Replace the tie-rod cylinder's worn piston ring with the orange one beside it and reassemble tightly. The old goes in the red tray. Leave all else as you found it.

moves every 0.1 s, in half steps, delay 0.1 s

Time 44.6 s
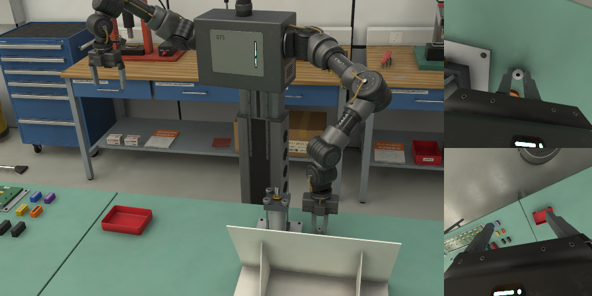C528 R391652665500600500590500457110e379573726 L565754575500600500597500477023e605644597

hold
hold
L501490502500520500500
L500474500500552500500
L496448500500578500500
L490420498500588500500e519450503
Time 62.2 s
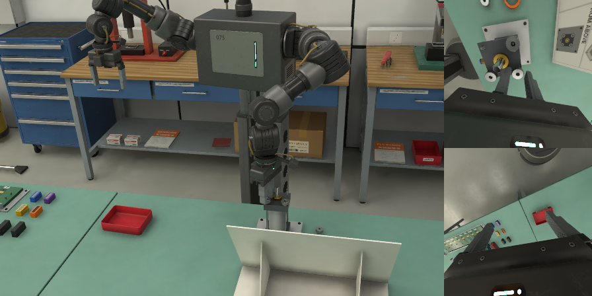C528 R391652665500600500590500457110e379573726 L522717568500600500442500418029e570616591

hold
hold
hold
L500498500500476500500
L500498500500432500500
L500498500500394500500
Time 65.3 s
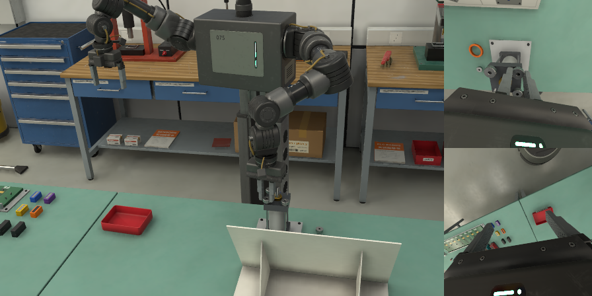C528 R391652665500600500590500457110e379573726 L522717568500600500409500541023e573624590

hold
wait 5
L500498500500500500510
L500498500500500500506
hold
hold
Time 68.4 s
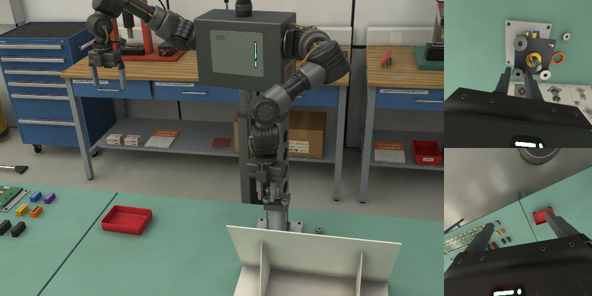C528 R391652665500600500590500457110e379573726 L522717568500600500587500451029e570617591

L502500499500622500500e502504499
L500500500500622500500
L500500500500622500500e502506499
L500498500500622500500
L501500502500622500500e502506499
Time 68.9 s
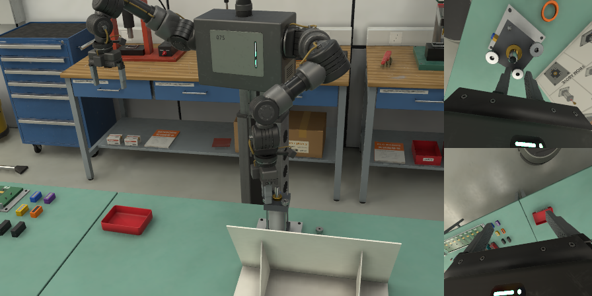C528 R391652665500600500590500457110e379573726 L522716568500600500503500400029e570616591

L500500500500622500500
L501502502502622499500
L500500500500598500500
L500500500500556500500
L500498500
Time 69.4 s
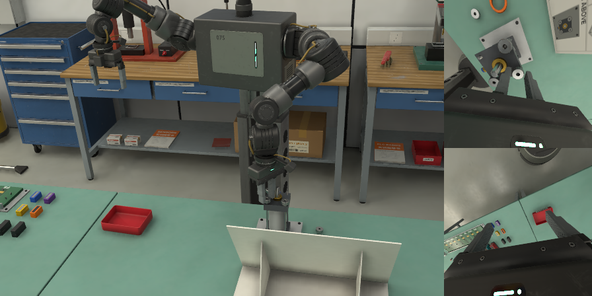C528 R391652665500600500590500457110e379573726 L522717568500600500419500442029e569614591

hold
L500500500500498500471
hold
hold
hold
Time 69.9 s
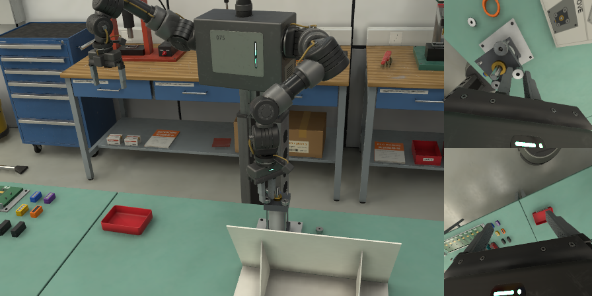C528 R391652665500600500590500457110e379573726 L522716568500600500415500448023e569614592

L500500500500476500500
L500500500500432500500
L500500500500396500500
L500500500500380500500
L500500500500378500500
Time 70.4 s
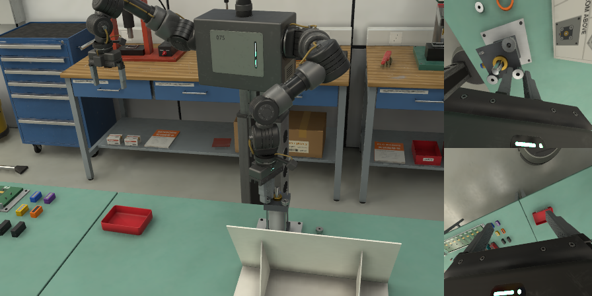C528 R391652665500600500590500457110e379573726 L522716568500600500440500420023e570616591

L500500500500378500500
L500500500500378500500
L500500500500378500500
L500500500500378500500
L500500500498378501500e506512499
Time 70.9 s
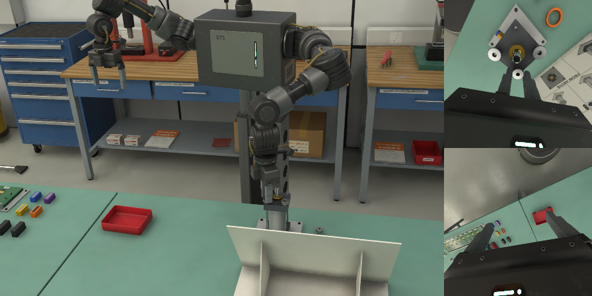C528 R391652665500600500590500457110e379573726 L522716568500600500527500404023e573623590

L500500500498378501500e504498500
L500500500498378501500
L500500500500378500500e500496500
L500500500500376500500
L500500500500378500500e494494501
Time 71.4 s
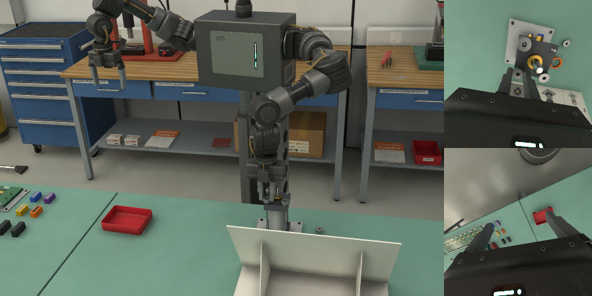C528 R391652665500600500590500457110e380573726 L522716568500600500599500483023e574624590

L500500500500378500500
L500500500500376500500e494492501
L502500499500378500500
L502500499500378500500e500498500
L502500499500378500500e498498501
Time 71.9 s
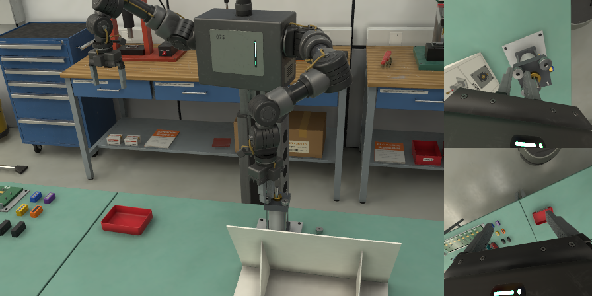C528 R391652665500600500590500457110e379573726 L522716568500600500566500575023e573624590

L502500499500376500500e498494501
L502500499500378500500e500498500
L502500499500378500500
L502500499500378500500e500500500
L502500499500378500500
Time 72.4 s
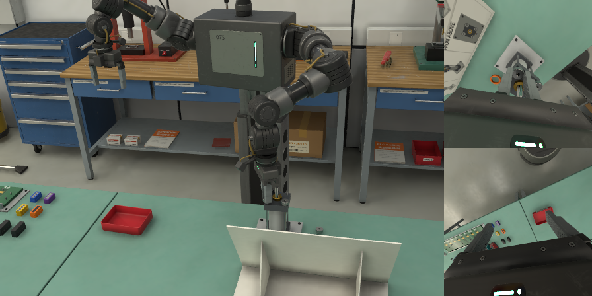C528 R391652665500600500590500457110e379573726 L522716568500600500470500595023e573624590

L500500500500378500500e500494500
L500500500500400500500
L501500502500446500500e498492501
L501500502500482500500
hold
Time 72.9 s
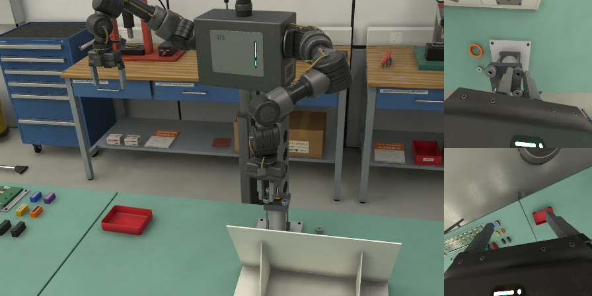C528 R391652665500600500590500457110e379573726 L522716568500600500409500541023e573624590

hold
L501500502500500500510
L501500502500500500506
hold
hold
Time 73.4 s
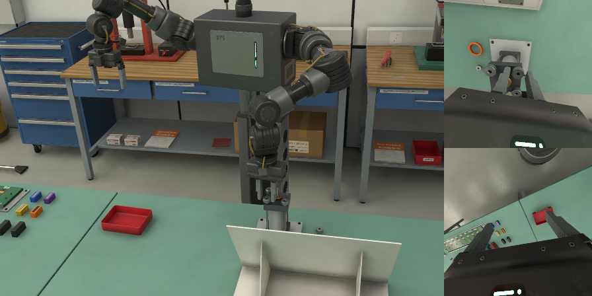C528 R391652665500600500590500457110e379573726 L522716568500600500408500539033e573624590

hold
hold
L500500500500508500500
L500500500500546500500
L500500500500588500500
L500498500500616500500e490474502
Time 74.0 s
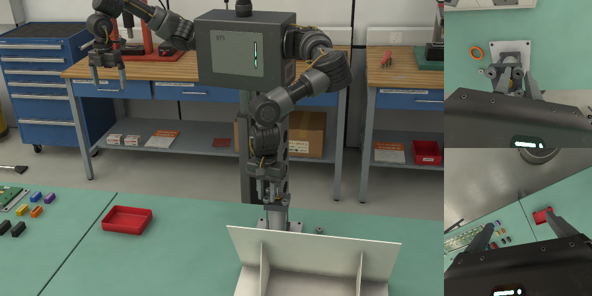C528 R391652665500600500590500457110e379573726 L522716568500600500417500555029e573623590

L500498500500622500500
L500498500500624500500
L500500500500622500500
L500500500500622500500
L502500499500622500500
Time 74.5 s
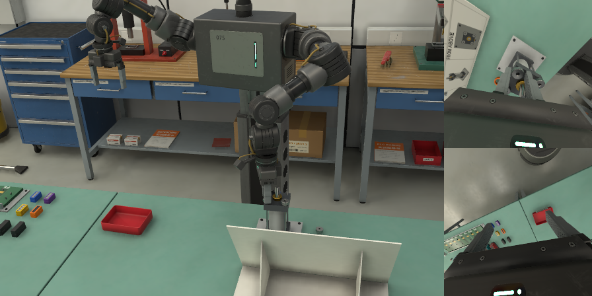C528 R391652665500600500590500457110e379573726 L522716568500600500503500600029e571618591

L500500500500624500500e498494501
L500500500500622500500e502504499
L500500500500622500500
L502500499500622500500e500500500
L500500500500622500500e500502500
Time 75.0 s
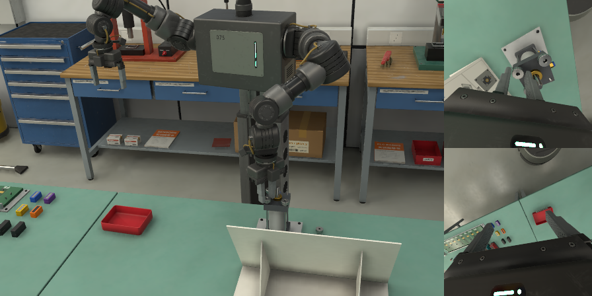C528 R391652665500600500590500457110e379573726 L522716568500600500587500549029e570616591

L500500500500622500500
L500500500500622500500e500500500
L500498500500624500500
L501500502500622500500e506502499
L500500500501622502500e506502499
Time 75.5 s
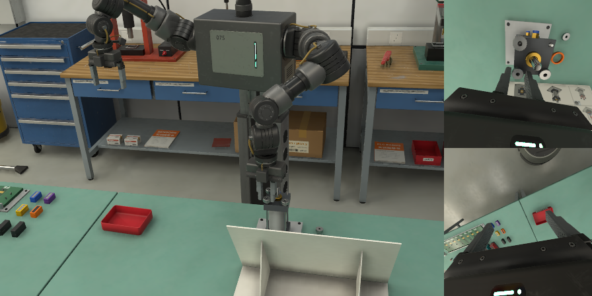C528 R391652665500600500590500457110e379573726 L522716568500600500587500451029e570616591

L501502502501622502500e508508499
L500500500500622500500
L500500500500622500500e502506499
L500498500500622500500
L500500500500622500500e502504499
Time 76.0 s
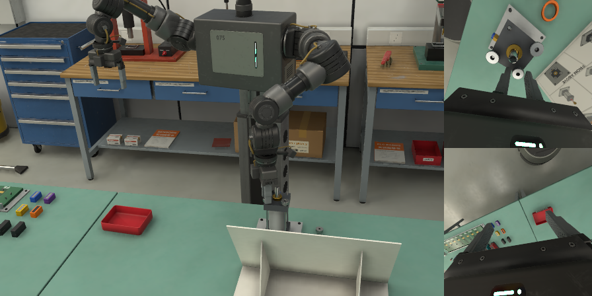C528 R391652665500600500590500457110e379573726 L522716568500600500504500400029e570616591

L500500500500624500500
L500500500500622500500
L500500500500616500500
L500498500500578500500
L501500502500534500500
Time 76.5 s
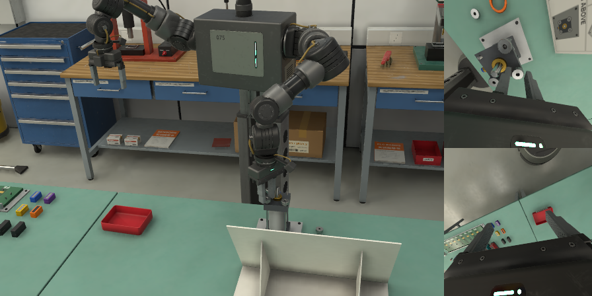C528 R391652665500600500590500457110e379573726 L522717568500600500418500442029e569614591

hold
L500500500500500500471
hold
hold
hold
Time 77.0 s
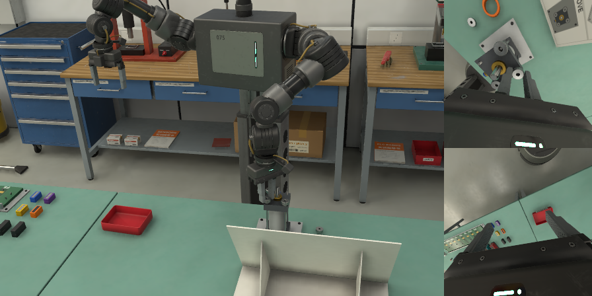C528 R391652665500600500590500457110e379573726 L522716568500600500414500448023e569613592

L500500500500492500500
L500500500500454500500
L500500500500412500500
L500500500500384500500
L500500500500378500500
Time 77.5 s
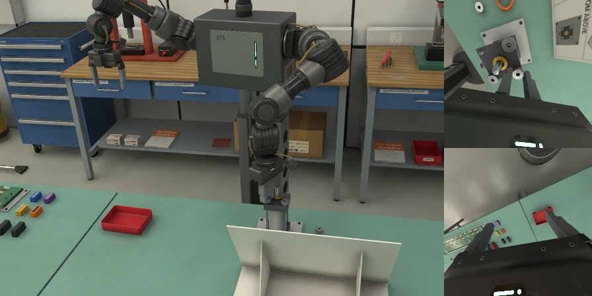C528 R391652665500600500590500457110e379573726 L522716568500600500439500421023e570615591

L500500500500378500500
L500500500500378500500
L500500500500378500500
L500500500500376500500
L500500500500376500500
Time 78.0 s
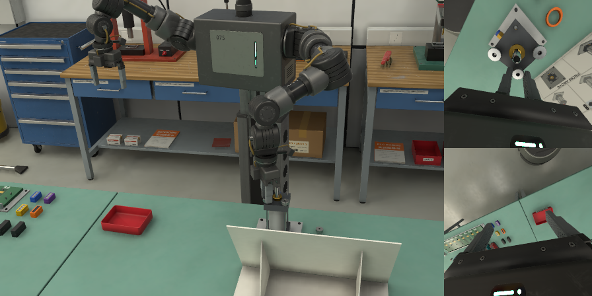C528 R391652665500600500590500457110e379573726 L522716568500600500536500407023e572622591

L500500500500378500500e500504500
L500500500498378501500
L500500500498378501500e498494501
L500500500500376500500
L500500500500378500500e500498500
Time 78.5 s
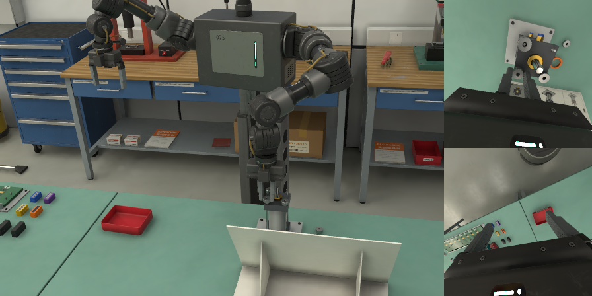C528 R391652665500600500590500457110e379573726 L522716568500600500598500483023e574624590

L500500500500376500500e500498500
L500500500500378500500e500494500
L502500499500378500500e500494500
L502500499500378500500
L502500499500378500500e500500500
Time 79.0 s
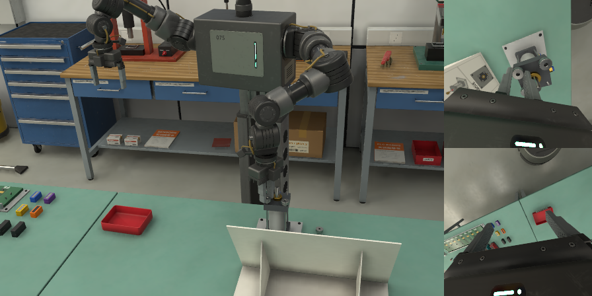C528 R391652665500600500590500457110e379573726 L522716568500600500566500575023e573624590

L502500499500378500500
L502500499500378500500e498494501
L502500499500376500500
L500498500500378500500e500494500
L500496500500378500500e500496500
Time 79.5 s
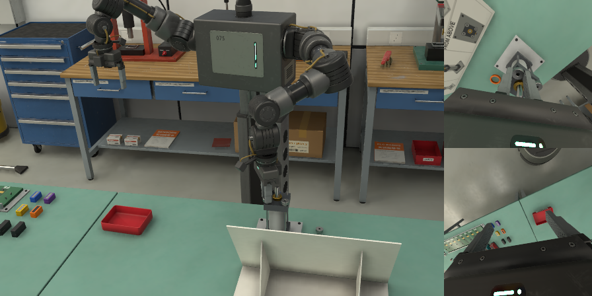C528 R390652665500600500590500457110e380573726 L522716568500600500470500595023e573624590

L500496500500376500500e500492500
L501496502500384500500e498494501
L500496500500422500500
hold
hold
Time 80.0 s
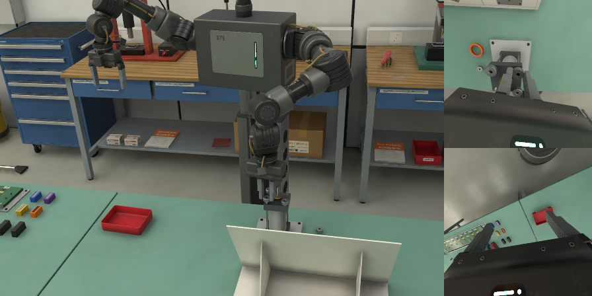C528 R391652665500600500590500457110e379573726 L522716568500600500409500540023e573623590

hold
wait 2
L501482502500506500500
L503464501500518500500
L513446499500548500500
L532444497500578500500
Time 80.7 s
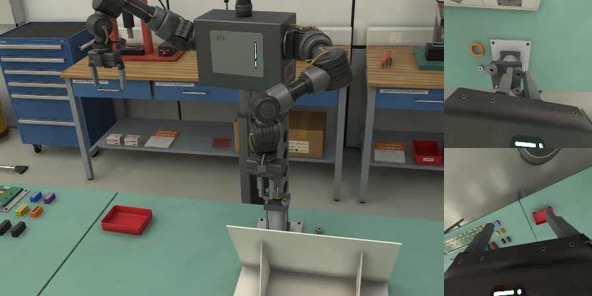C528 R391652665500600500590500457110e380573726 L522713568500600500410500544023e574621591

L559460495500598500500e550454509
L582486493500604500500e566468511
L603518491502604499500e575486512
L609538491500602500500
L611550490500602500500
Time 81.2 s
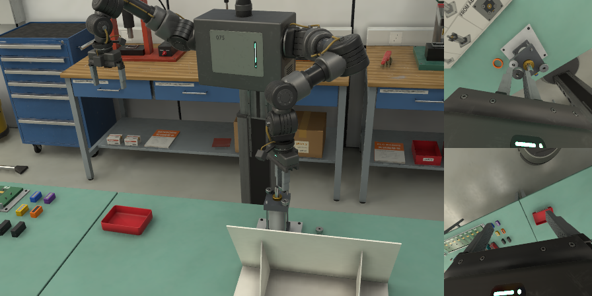C528 R391652665500600500590500457110e379573726 L537706566500600500466500594023e586613593

L609556491500604500500e581534516
L605564490499604498500e579550516
L598572491499604498500e565556516
L590582492500604500500e556556515
L579592492500604500500e540558511
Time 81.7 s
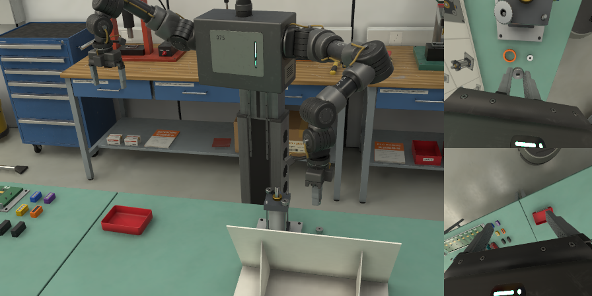C528 R391652665500600500590500457110e379573726 L562721564500600500549500587023e605622597

L562600493498602501500e524562510
L547606498498604501500e505560502
L530600498498604501500e496562502
L515588500498600501500e486554497
L504560498498582501500e489544500
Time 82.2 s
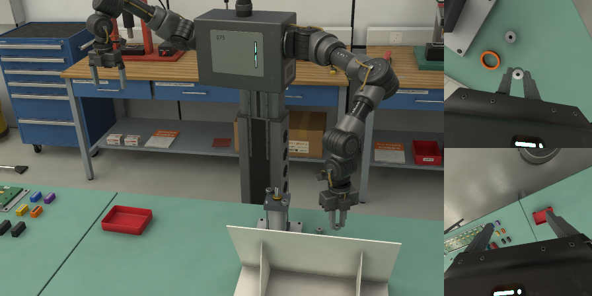C528 R391652665500600500590500457110e379573726 L577745563500600500598500519023e609636598

L500536500500558500500e492528501
L500516500500530500500
L498508501
hold
hold
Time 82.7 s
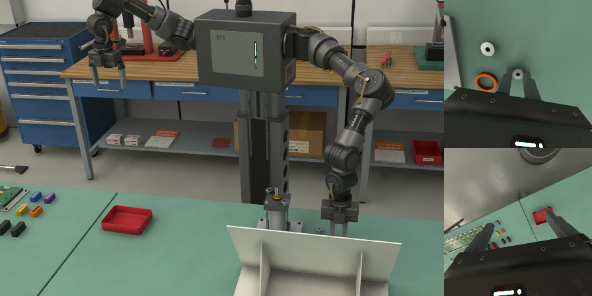C528 R391652665500600500590500457110e379573726 L578754563500600500597500476023e607643598

L500500500
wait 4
L501502502
hold
hold
L501502502500500500510
L500502500500500500506
hold
hold
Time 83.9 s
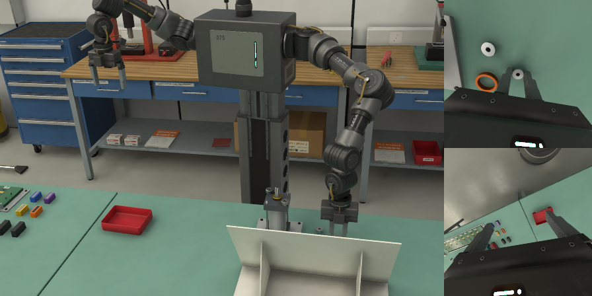C528 R391652665500600500590500457110e379573726 L578754563500600500597500476031e607643598

L500492500500516500500
L501476502500544500500
L493450503500566500500e514466503
L478424509500576500500e516454502
L454408515500576500500
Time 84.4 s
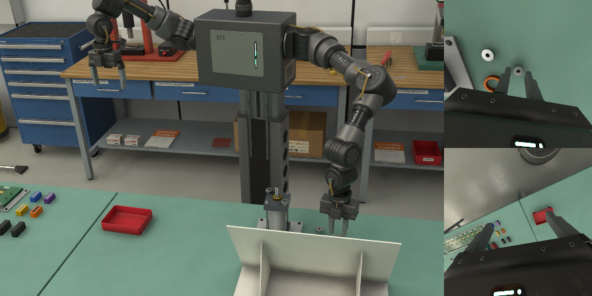C528 R391652665500600500590500457110e379573726 L577748563500600500586500449029e608640598

L434408524500578500500
L421414529500576500500
L414418532502576499500
L413418530502576499500
L413418530502576499500
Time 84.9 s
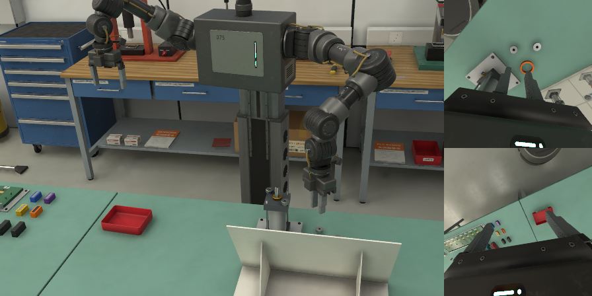C528 R391652665500600500590500457110e379573726 L560727569500600500538500407029e606627597

L414418532500576500500
L412422533500576500500e435438491
L412428533500576500500
L411440531502576499500
L421464529502576499500
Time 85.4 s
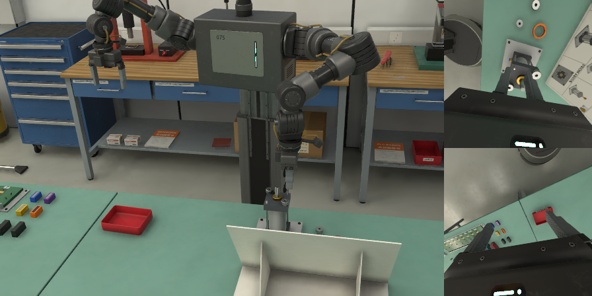C528 R391652665500600500590500457110e379573726 L539708577500600499474499403029e592612594

L432494524502576499500
L451526519500576500500
L472554510500572500500
L486558504501558502500
L496548502501532502500
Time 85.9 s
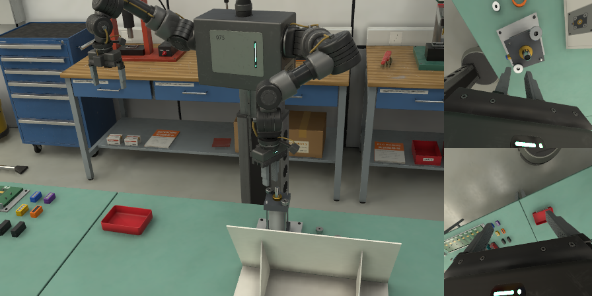C528 R391652665500600500590500457110e379573726 L526712581500600500422500437029e578610592

L498526501
L501512502
hold
hold
L500500500
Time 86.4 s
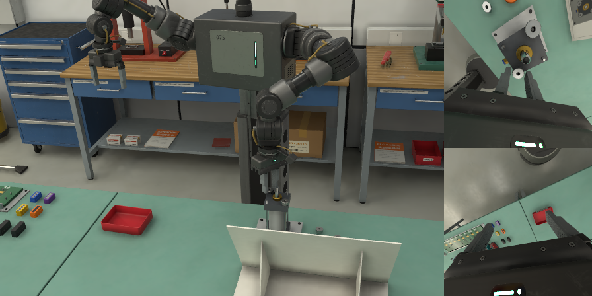C528 R391652665500600500590500457110e379573726 L525717582499600500417500444029e577615592

hold
hold
L500500500500500500471
hold
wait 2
L500500500500476500500
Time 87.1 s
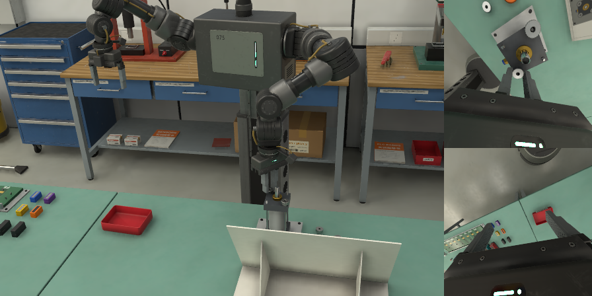C528 R391652665500600500590500457110e379573726 L525717581499600500417500444023e577615592

L500500500500434500500e500504500
L500500500500396500500
L500500500500382500500
L500500500500378500500
L500500500500378500500
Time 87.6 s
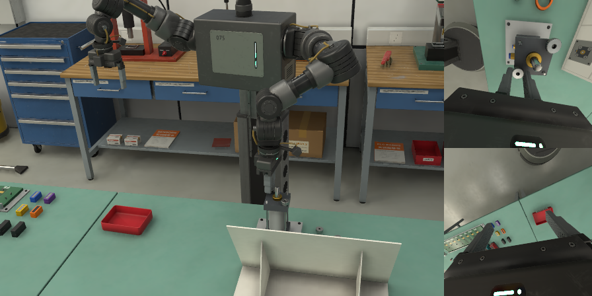C528 R391652665500600500590500457110e379573726 L525717582500600500470500405023e578617591

L500500500500378500500
L500500500500378500500
L500500500500378500500e502510499
L500500500500380500500
L500500500500380500500
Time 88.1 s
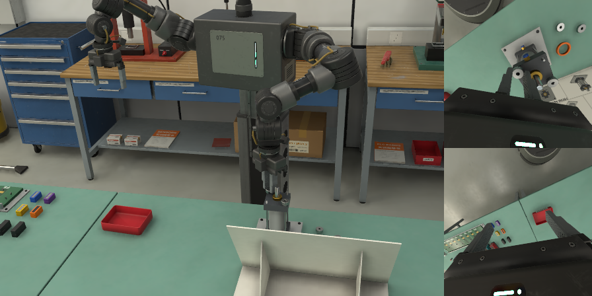C528 R391652665500600500590500457110e379573726 L525717582500600500566500425023e580621591

L500500500500380500500e502510499
L500500500500378500500e502498499
L500500500500378500500
L500500500500378500500e500504500
L500500500500378500500e500496500
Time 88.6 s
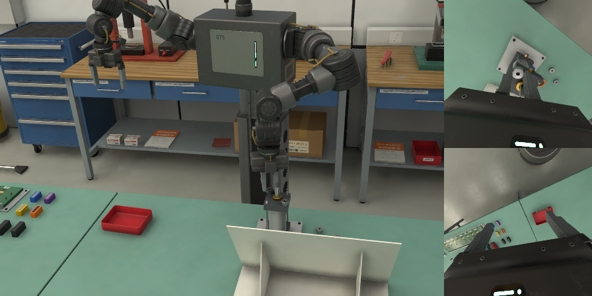C528 R391652665500600500590500457110e379573726 L525717582500600500599500516023e580623591

L500500500500380500500
L500500500500378500500e500504500
L500500500500380500500e500498500
L500500500500378500500e500494500
L500500500500378500500
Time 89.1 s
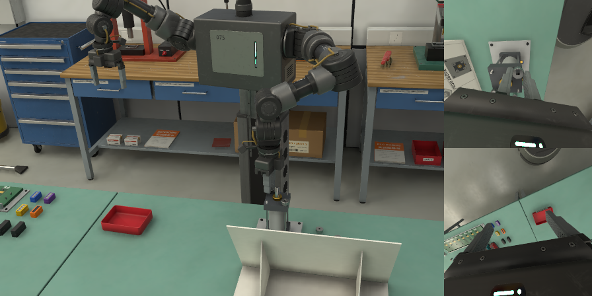C528 R391652665500600500590500457110e379573726 L525717582500600500539500592023e580623591

L500500500500378500500e500502500
L500500500500378500500e500496500
L500500500500380500500
L500500500500378500500
L500500500500380500500e506514499
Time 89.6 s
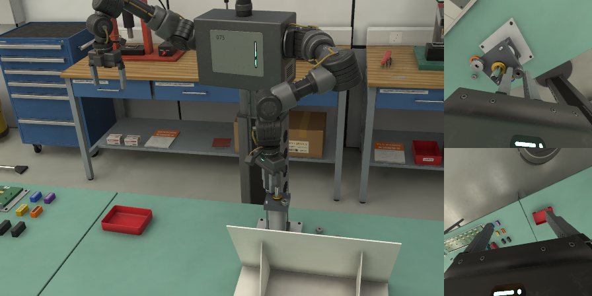C528 R391652665500600500590500457110e379573726 L525717582500600500451500587023e580623591

L500500500500402500500
L500500500500446500500
hold
hold
hold
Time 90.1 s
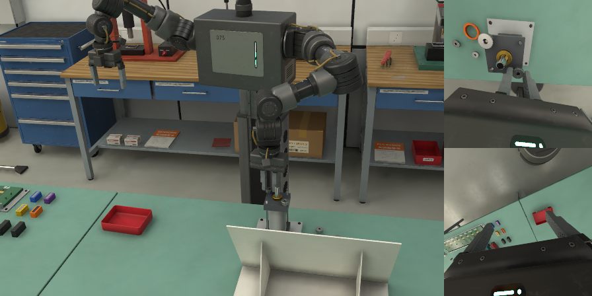C528 R391652665500600500590500457110e379573726 L525717581500600500408500540023e581625591

L500500500500500500510
L500500500500500500506
hold
hold
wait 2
L501500502500526500500
